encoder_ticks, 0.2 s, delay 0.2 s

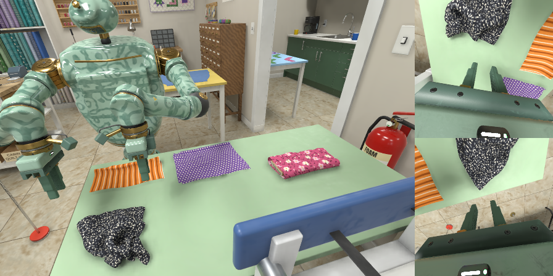R joints 75 22 -54 87 110 -138 14, 572 -141 955, 14 0 -99, 99 -2 14, 30. L joints 75 15 -54 83 108 -140 15, 574 94 955, 14 0 -99, -99 1 -14, 30. Torso joints 290. Base. Camera 1069 175 1338, -84 19 -51, 25 97 -5
2902,2303,1431,3042,3303,477,2204,30,2905,2219,1431,2996,3273,460,2224,30,290,0,0,2048

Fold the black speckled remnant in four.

2902,2305,1431,3045,3305,476,2207,30,2906,2220,1430,2999,3275,459,2227,30,290,30,-2,2045
